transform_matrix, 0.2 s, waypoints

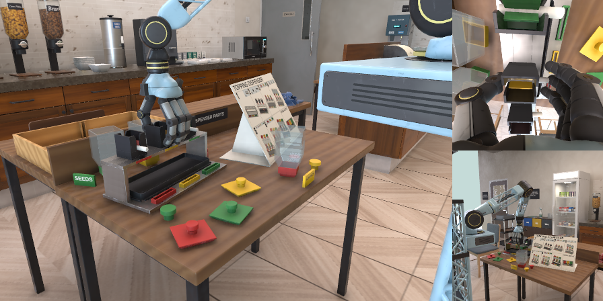R 662 295 146, -2 0 -100, -93 -37 1, 82, tips 0 -54 176, 30 42 178, 0 51 178, -30 41 178. Base. Camera -181 686 409, 76 -56 -33, -59 -81 -1
matrix: 0.369 -0.929 -0.015 0.662 -0.929 -0.369 0.003 0.295 -0.008 0.013 -1.000 0.146; gripper: 0.082; thumb: 0.000 -0.054 0.176; index: 0.030 0.042 0.178; middle: 0.000 0.051 0.178; ring: -0.030 0.041 0.178
base: 0.000 0.000 0.000

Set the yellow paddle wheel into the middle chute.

matrix: 0.369 -0.929 -0.015 0.662 -0.929 -0.369 0.004 0.295 -0.009 0.012 -1.000 0.147; gripper: 0.081; thumb: 0.000 -0.055 0.176; middle: 0.000 0.052 0.178; ring: -0.030 0.042 0.178
